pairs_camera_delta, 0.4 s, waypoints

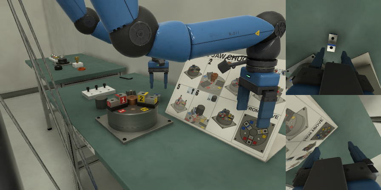R 297 51 561, 3 93 36, 5 35 -93, 94. L 77 -46 1003, 3 93 35, 99 1 -11, 56. Base. Camera 398, -3 -93 -35

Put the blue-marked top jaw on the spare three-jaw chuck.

R: position x=-1 y=-1 z=+1 rotation rx=-0.1 ry=+0.0 rz=-0.1 | L: position x=-3 y=+47 z=+28 rotation rx=-0.1 ry=-0.9 rz=-0.4 | base forward=+0 left=+0 turn_left=+0.0
